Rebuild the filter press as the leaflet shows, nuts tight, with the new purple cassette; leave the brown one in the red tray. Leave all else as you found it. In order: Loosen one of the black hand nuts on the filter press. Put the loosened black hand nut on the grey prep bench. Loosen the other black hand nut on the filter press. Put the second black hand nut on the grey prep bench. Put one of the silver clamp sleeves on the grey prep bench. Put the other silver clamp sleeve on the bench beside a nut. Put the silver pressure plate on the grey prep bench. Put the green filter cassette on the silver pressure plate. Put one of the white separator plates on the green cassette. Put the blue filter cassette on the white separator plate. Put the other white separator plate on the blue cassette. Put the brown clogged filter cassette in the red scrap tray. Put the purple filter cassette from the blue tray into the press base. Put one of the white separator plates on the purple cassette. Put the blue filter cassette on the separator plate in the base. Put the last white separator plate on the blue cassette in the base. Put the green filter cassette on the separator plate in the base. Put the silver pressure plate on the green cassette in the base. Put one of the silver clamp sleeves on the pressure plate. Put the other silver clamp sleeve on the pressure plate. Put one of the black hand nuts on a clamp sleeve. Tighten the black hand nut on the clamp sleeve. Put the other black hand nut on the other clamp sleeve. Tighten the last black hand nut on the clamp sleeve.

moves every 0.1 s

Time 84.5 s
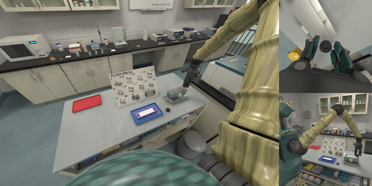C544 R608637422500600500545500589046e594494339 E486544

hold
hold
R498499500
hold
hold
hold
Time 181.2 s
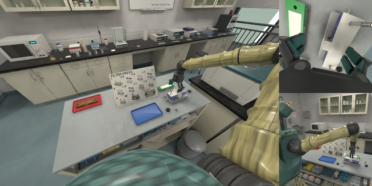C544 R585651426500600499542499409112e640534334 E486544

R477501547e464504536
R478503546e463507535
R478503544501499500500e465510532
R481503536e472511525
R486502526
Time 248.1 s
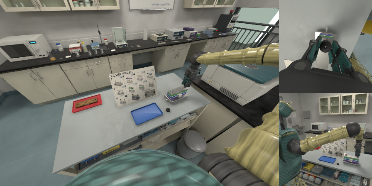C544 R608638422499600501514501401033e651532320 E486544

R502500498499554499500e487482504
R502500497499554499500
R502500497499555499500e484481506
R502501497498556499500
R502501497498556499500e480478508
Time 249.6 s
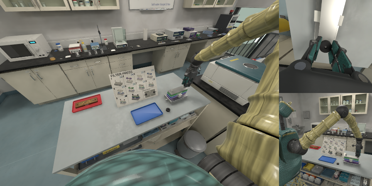C544 R608638422499600501482498598032e612499333 E486544

R501501497498556499500e457487515
R501501498498556499500
R501501498498556499500e456493516
R501501498498556499500
R502501498498548499500
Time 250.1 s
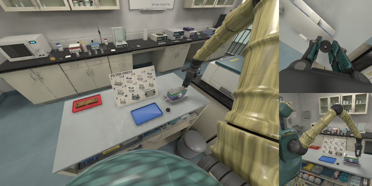C544 R609637422499600502575499566032e591494340 E486544

R502501499498527499500
Re495502504
hold
hold
R502501499499477500513
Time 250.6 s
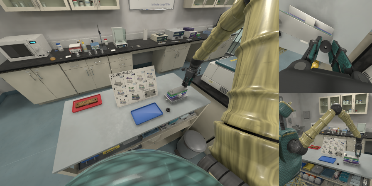C544 R609637422500600501582499557033e586493342 E486544

R501501499499453500500
R502501499499444501500e542506487
R500500499500444501500
R499499499500444501500e542510486
R498498500500444500500
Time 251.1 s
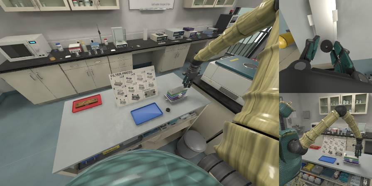C544 R609638422500600500493500600046e605497335 E486544

R499499500500445500500e540515487
R499500500500445501500
R500500499500445501500
R499500499500445500500e535520488
R498499500501444500500
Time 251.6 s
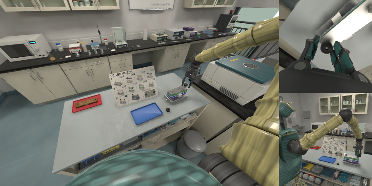C544 R609638422500600500411500545046e625506328 E486544

R499499500500444501500
R500499499500445501500e530524491
R499500499500445500500
R499500499500444500500e525524492
R499500500500444500500
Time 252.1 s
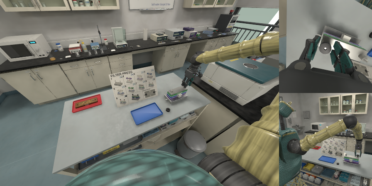C544 R609638421500600500416500445046e640518323 E486544

R499500500500445501500e521523493
R499499500500445501500
R499499499500446500500e516520494
R499499499501446500500
R499500499500447500500
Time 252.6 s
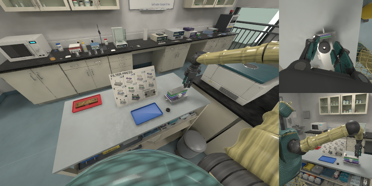C544 R609638421500600500503500400046e649530320 E486544

R499499500500447500500e510517497
R499500500500447501500
R500500499500448501500
R500499499500463500500
R498499500500484500500
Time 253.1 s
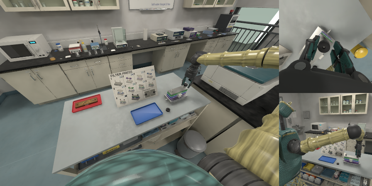C544 R609638421500600500575500434046e653536319 E486544

hold
hold
R500499499501522500460e500498500
R500500499500544500460
R500500500500553499460e492487503
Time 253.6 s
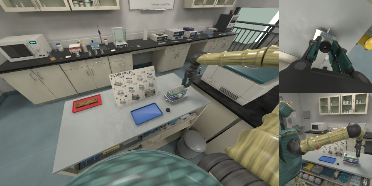C544 R608638422499600500543501410033e652535319 E486544

R501500498499553499467
R501500498499554499500e490485503
R501500498499554499500
R501500498499554499500
R501500498499556499500e484480505
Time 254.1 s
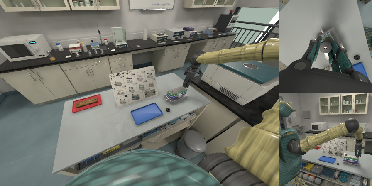C544 R608638422499600501447500415032e647526321 E486544

R501500498499557499500
R502500498499556499500e480478507
R502500498499556500500
R502500498499557500500e476477509
R502500498498557500500
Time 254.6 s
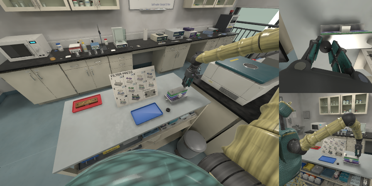C544 R608638422499600501400499502032e636515325 E486544

R502500498498557500500e470477511
R502500498499558499500e469479511
R502500498499558499500
R502501498499557499500
R502501498499557499500e461481513
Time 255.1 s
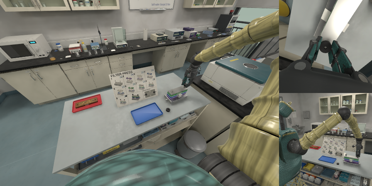C544 R608638422499600501451499587032e620503330 E486544

R502501498499557499500
R502501498498558499500e458485515
R502501498498558499500
R502501498498558499500e456489516
R502501498498558499500
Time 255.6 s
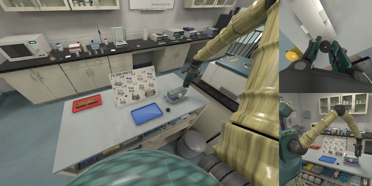C544 R609638422499600501550500586033e600496337 E486544

R502501499499558498500e455495516
R502501499499558498500
R502501499499558499500
R502501499499558498500e454501515
R502501499499557498500
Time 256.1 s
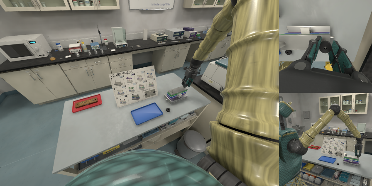C544 R609638422499600500600501500033e579494344 E486544

R502500499499542498500
R502500499500519498500
R503500499500506499500
hold
R503501499500503500523
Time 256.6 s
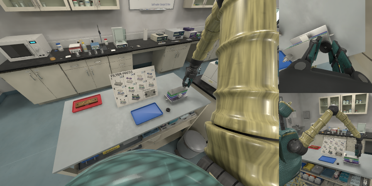C544 R609638422499600500597501476033e570495347 E486544

hold
hold
R499499500
hold
R499492499500498499500e493496498
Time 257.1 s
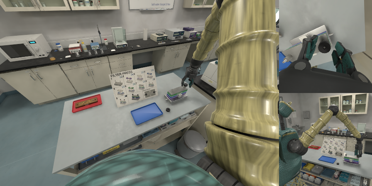C544 R609638422500600500596500474056e570495347 E486544

R499482498500494500500e487492495
R493477493500480500500
R485479485500461500500
R480485479500450500500
R478492476500448501500e527479472
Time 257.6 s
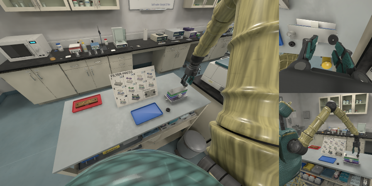C544 R603629416500600500594500533056e571486339 E486544

R476498475500448501500e531484474
R476500475500448500500e530488476
R476502475500448500500
R476503475499448501500
R476506475499447501500e530498485
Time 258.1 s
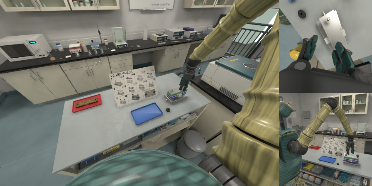C544 R590630402500600500525500597056e586480326 E486544

R477508476500448501500e530500486
R477509476500448501500e529503489
R477509476500448500500e528506491
R477511476500448500500e527508494
R478513476500448500500e526511497
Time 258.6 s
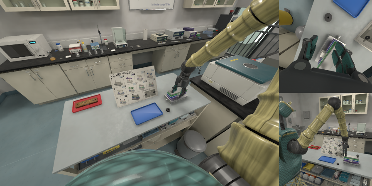C544 R578636389500600501433500574056e600482321 E486544

R479515477499448501500e526514500
R480517478499448501500e524517503
R481520480500448500500e522519507
R482522481500448500500e521521510
R484525483500448501500e519524514
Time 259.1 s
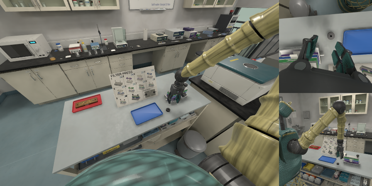C544 R567646378500600500401500486056e612490323 E486544

R487528486500449501500e517526516
R491528490500453500500e515527517
R494525494500459500500
R497516497500473501500
R499506499500489501500
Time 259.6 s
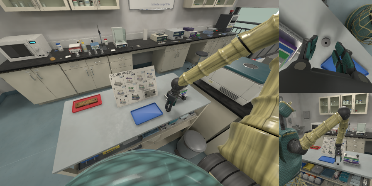C544 R564658375500600500434500425056e619503331 E486544

hold
R499499499
hold
R499505500
R499511500
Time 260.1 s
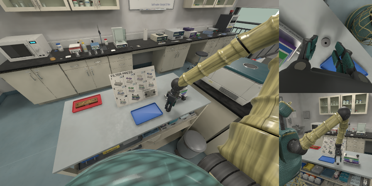C544 R564660375499600500434500425056e619503332 E486544

R499518500e492509514
R499523501e491512517
R499522500e490511517
R500516500e492507512
R500508500e496505507
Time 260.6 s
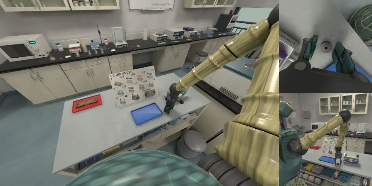C544 R564670375500600500434500425056e614508339 E486544

R499503499e499502502
hold
hold
R500499500500500500460
R500500500500500500460
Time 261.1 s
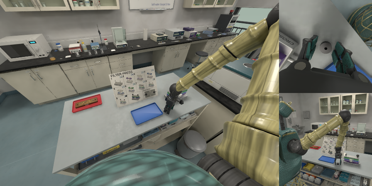C544 R564670375499600500434500425051e614509340 E486544

R500500500500500500460
R499499500500500500460
R499499500500500500490
R500492500500498500490
R500481500500496500490
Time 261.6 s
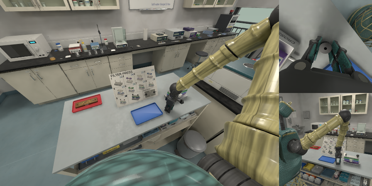C544 R564668375499600500435499424033e615508339 E486544

R500474501500483500500e519493480
R501473502500466499500e528500478
R502474505500456500500e533506478
R504475508500454500500e532509479
R504476511500453500500e529511481
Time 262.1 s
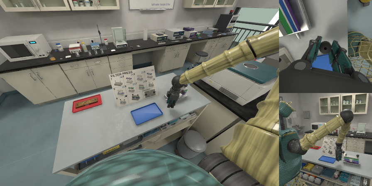C544 R565654378500600500498500400033e629509327 E486544

R505477512500453500500e526513483
R505477513500453500500e524514486
R507479515500453500500e522514488
R508480517500453500500e519515490
R507481517500453500500e517516492
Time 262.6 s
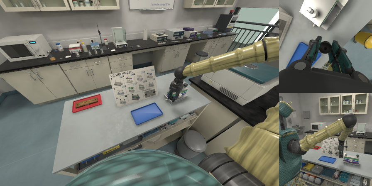C544 R569642386499600500575500434033e642516320 E486544

R507482518500453500500e515515494
R508483518500453500500e513515496
R509483519500453500500e511515497
R509484520501453500500e509514498
R508486520501455500500e507512500
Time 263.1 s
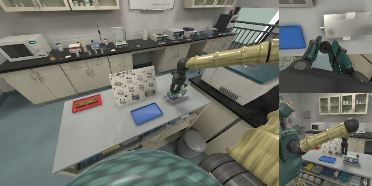C544 R573633396500600500599500516033e649524317 E486544

R508487518500459500500e505511502
R505492511500474500500
R501497504500490500500
hold
hold
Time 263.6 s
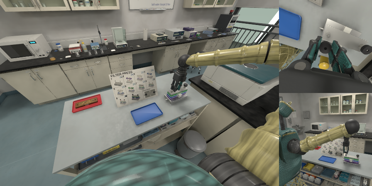C544 R575631400500600500589501546033e650527318 E486544

R496501507
R493502514
R491505516
R492507514501500500500
R495507507
